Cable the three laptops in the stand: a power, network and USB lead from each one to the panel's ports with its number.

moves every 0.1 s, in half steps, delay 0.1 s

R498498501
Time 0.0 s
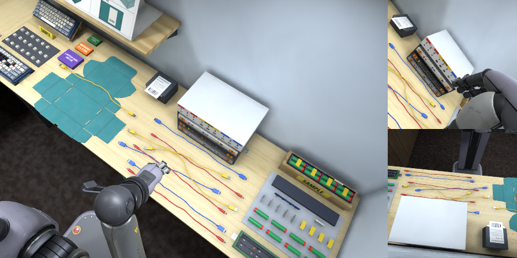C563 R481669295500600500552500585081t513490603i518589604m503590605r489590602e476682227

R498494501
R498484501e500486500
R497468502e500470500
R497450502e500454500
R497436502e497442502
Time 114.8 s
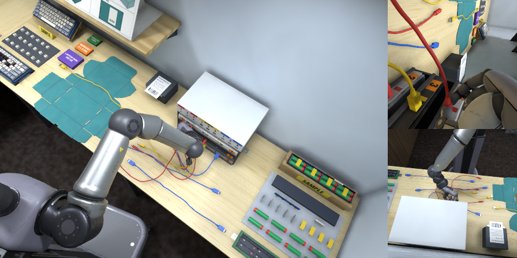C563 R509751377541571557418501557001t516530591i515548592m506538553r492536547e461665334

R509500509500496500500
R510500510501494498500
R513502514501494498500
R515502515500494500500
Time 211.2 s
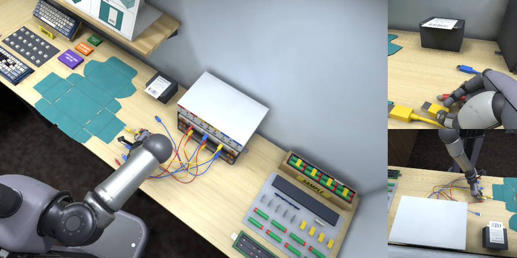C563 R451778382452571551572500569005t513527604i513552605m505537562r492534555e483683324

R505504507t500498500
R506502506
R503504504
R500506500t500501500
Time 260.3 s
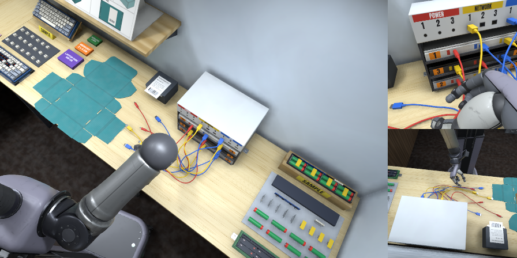C563 R476749356466562571593512534016t513520605i513559605m505537563r492534555e487649309

R429550509497454489500
R431552510497454489500
R431552510499454490500
R430554511499452490500
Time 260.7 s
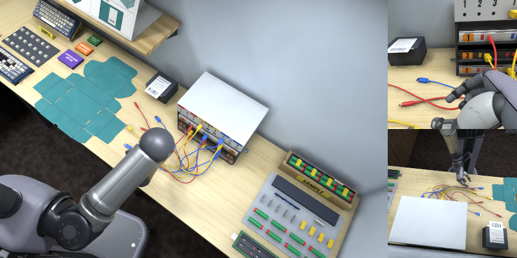C563 R466757357454565560583507555016t513520605i513559605m505537563r492534555e485657316

R430554511500452488500
R432554511500454488500
R435550510501458489500
R445544509502464492500
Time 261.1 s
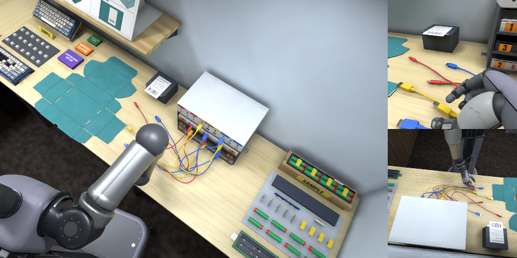C563 R453767359443569544563502578016t513520605i513559605m505537563r492534555e480666324

R456534505501470494500
R473522503
hold
R493502501
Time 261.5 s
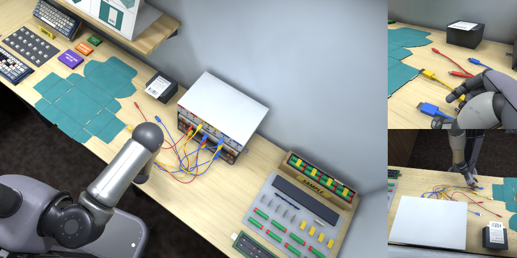C563 R446773360439571535550500587016t513520605i513559605m505537563r492534555e477672328

hold
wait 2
R492508518
R486516533
R484520537
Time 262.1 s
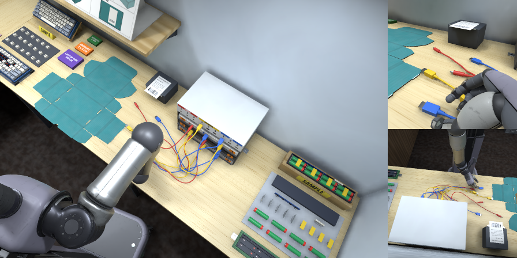C563 R445773360439571535550500587016t513520605i513559605m505537563r492534555e476672328

R486522529
R490520518
R496520507
R500514504
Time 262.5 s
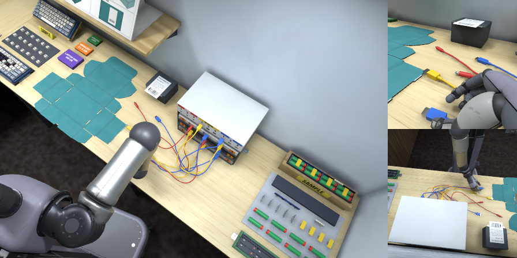C563 R443777366439571535550500587016t513520605i513559605m505537563r492534555e474676330

R502510505
R500508504
R499510502
hold
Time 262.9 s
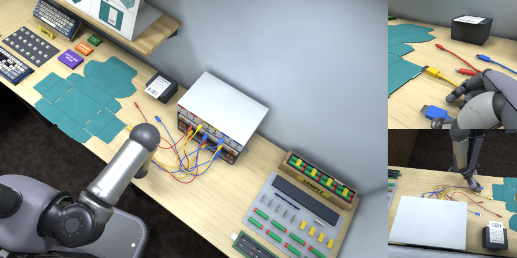C563 R443779367439571535550500587016t513520605i513559605m505537563r492534555e474678330

hold
Rr500500501
hold
R497504496
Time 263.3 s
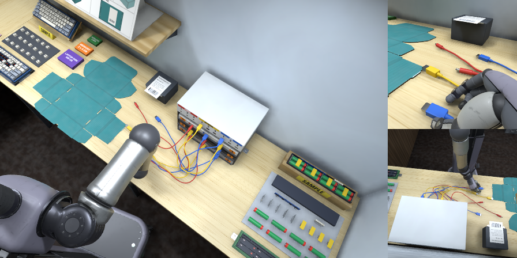C563 R443780367439571535550500587016t513520605i513559605m505537563r492534554e473678330

Rr500500502
R496504498497500496500
R496502498493500492500
R496502500492500489500
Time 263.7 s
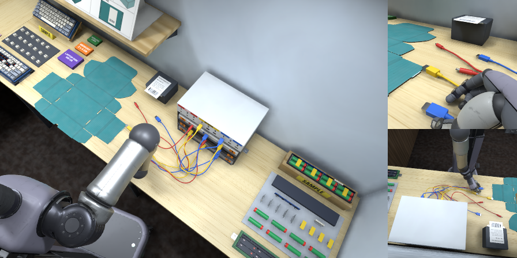C563 R443780367440572535549499587016t513520605i513559605m505537563r492534555e473678330

hold
Rt499500500
hold
Rr500500499
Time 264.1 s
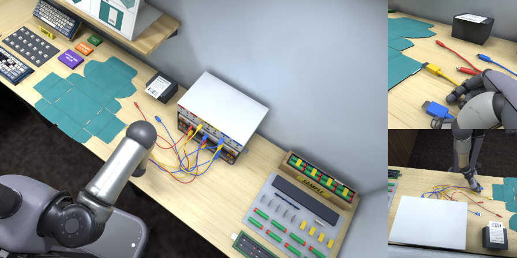C563 R443780366443576532549500587015t514520604i513559605m505537563r492534556e471676332

Rt498500500
Rt499504500i500496500
Rt499505500i500495500
Ri500495500
Rt499505500i500494500
Rt499505500i500494500
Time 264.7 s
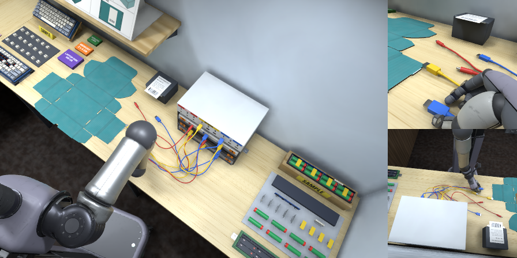C563 R443780367443576532549500587010t514523605i513556606m505537563r492534555e471676332

Rt499505500i500493500
Rt499505500i500493500
Rt499505499i500493498
Rt500513495i502486494m501500497r500500498
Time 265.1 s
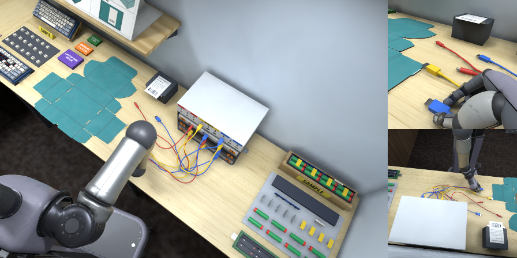C563 R443780367443576533549499587006t514526605i513552607m505537563r492534555e471676332

Rt501521491i504478490
R499502497t502524490i505478490r500500497
Ri504478490m500500497
Rr500500498
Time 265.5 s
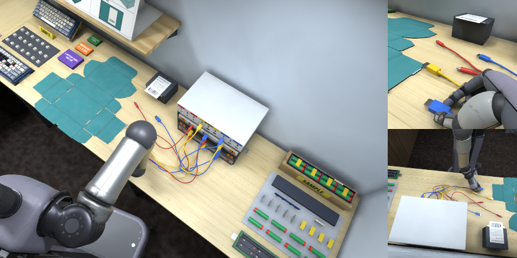C563 R443780367443576532549500587004t514527604i513550605m506537560r492534553e471676332

R501496498m500500497r500500498
R498490499
R498482499t500516494i502484494m500500497r500500498e492482502
R498478499t500511497i501489497r500500498e492476502
